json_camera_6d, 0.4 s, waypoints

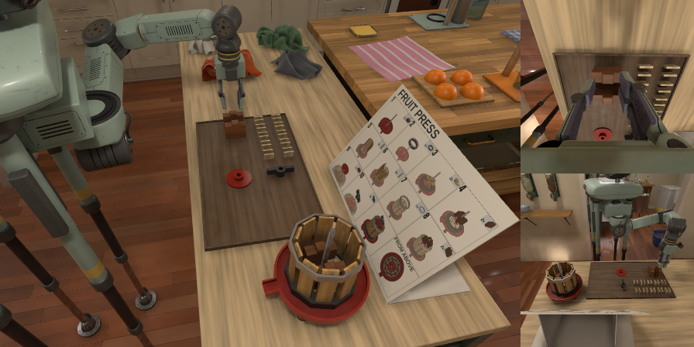R -89 -225 1062, -1 70 71, 98 -13 13, 39. Base. Camera 702, 0 -70 -71
{"arm": {"position": [-0.089, -0.225, 1.062], "rotation": [-0.182, -0.702, 0.689, 0.983, -0.125, 0.132], "gripper": 0.039}, "base": [0.000, 0.000, 0.000]}

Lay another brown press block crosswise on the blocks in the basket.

{"arm": {"position": [-0.088, -0.204, 1.081], "rotation": [-0.181, -0.704, 0.687, 0.983, -0.125, 0.131], "gripper": 0.039}, "base": [0.000, 0.000, 0.000]}
